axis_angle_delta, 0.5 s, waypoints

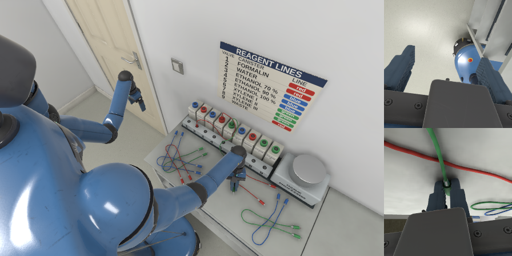R 467 -308 17, -40 -24 -88, 52 -85 0, 12. L 500 428 162, 0 0 -100, 0 -100 0, 94. Base. Camera 109 -391 1065, 41 39 -82, 62 -78 -6

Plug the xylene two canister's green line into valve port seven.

right position: 1.7 -0.2 11.7; rotation: 0.24 -0.96 -0.17 31.4; gripper: 0.0
left position: 0.0 0.0 0.0
base: 0.0 0.0 0.0
